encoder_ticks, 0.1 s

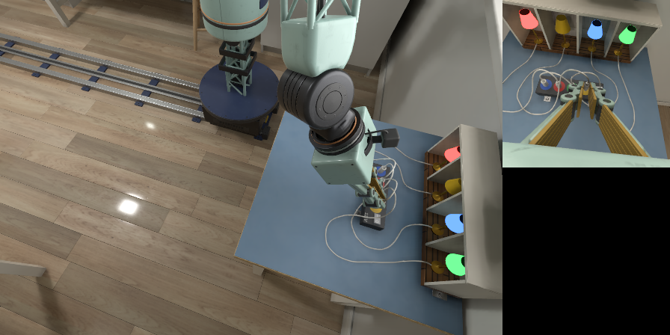R joints 62 58 92 75 34 -128, 638 -748 76, 61 0 -79, 0 -100 0, 11. Torso joints 159. Base. Camera 431 -1031 629, -15 43 -89, 95 32 0
2751,2712,3093,2901,2435,591,11,159,0,0,2048

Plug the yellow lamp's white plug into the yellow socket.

2754,2718,3093,2926,2444,562,0,159,0,0,2048
